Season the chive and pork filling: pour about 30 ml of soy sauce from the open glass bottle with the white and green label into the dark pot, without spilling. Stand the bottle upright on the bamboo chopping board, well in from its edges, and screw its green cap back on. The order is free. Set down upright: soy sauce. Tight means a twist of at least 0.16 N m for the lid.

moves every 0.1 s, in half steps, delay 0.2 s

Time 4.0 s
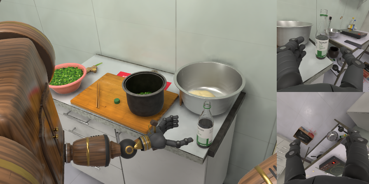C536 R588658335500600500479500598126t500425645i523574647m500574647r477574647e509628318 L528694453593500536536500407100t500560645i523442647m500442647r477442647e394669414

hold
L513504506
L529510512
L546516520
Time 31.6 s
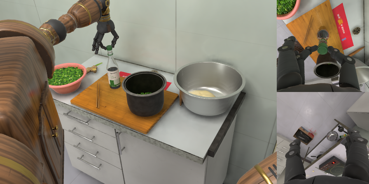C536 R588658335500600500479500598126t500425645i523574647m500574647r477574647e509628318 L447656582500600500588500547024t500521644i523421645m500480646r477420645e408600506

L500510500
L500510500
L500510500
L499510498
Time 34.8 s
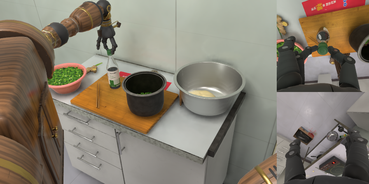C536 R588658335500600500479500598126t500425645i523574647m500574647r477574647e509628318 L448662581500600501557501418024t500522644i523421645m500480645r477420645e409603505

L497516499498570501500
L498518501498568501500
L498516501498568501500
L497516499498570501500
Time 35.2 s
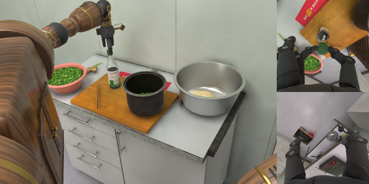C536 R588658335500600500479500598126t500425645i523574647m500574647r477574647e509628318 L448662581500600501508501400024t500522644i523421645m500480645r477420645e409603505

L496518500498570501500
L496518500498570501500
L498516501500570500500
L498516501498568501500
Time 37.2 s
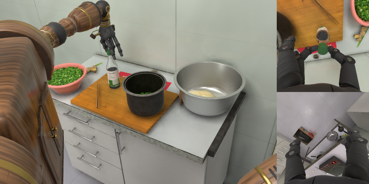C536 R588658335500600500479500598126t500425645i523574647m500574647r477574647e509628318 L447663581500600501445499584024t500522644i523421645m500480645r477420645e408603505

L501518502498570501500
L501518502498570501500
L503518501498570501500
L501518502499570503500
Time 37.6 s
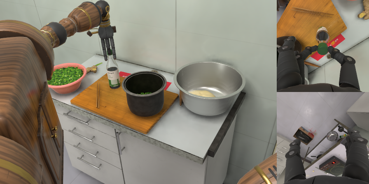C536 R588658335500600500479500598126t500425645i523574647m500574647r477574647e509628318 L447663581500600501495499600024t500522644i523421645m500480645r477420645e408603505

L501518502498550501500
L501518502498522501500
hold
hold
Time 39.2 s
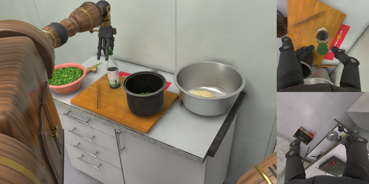C536 R588658335500600500479500598126t500425645i523574647m500574647r477574647e509628318 L447663582499600500530500595048t500533644i523409638m500468646r477405635e408603505

L500490500t500500501i500493494r500497497
L500478500r500498498
L498452501i500496496
L497428499i500496496
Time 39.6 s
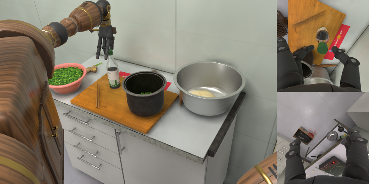C536 R588658336500600500479500598126t500425645i523574647m500574647r477574647e509628318 L447661582499600500530500595048t500534645i523401632m500468647r477401633e408602505

L497422499
L499430498i500498498r500497498
L500448500
L500466500r500496496
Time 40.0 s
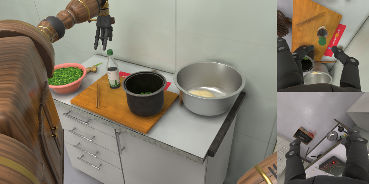C536 R588658335500600500479500598126t500425645i523574647m500574647r477574647e509628318 L447645582499600501530500595048t500534645i523401632m500468647r477402633e407596506

L500484500r500497497
Li500497498
hold
Li500496496r500499499
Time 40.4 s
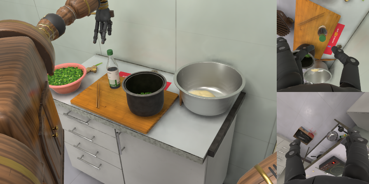C536 R588658335500600500479500598126t500425645i523574647m500574647r477574647e509628318 L447640582499600500530500595048t500534645i523402633m500468647r477398630e407594507

hold
hold
hold
hold
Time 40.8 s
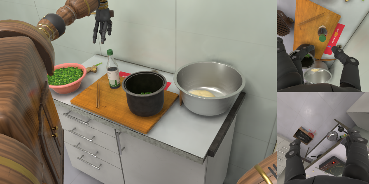C536 R588658335500600500479500598126t500425645i523574647m500574647r477574647e509628318 L447640582499600500530500595048t500534645i523398629m500468647r477398629e407594507

hold
hold
hold
hold
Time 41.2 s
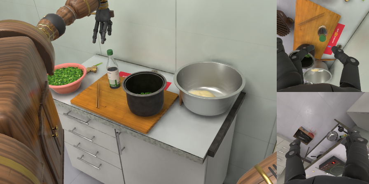C536 R588658335500600500479500598126t500425645i523574647m500574647r477574647e509628318 L447640582499600500530500595048t500534645i523398629m500468647r477397629e407595507

hold
hold
hold
hold
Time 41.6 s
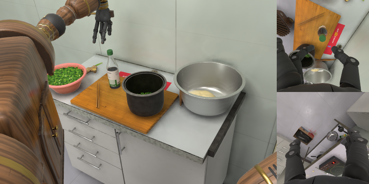C536 R588658335500600500479500598126t500425645i523574647m500574647r477574647e509628318 L447640582499600500530500595048t500534645i523398629m500468647r477397629e407595507

hold
hold
hold
hold
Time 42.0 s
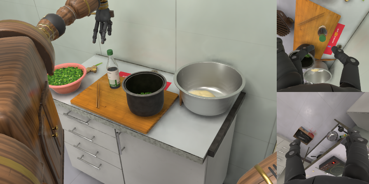C536 R588658335500600500479500598126t500425645i523574647m500574647r477574647e509628318 L447640582499600500530500595048t500534645i523398629m500468647r477397629e407595507

done
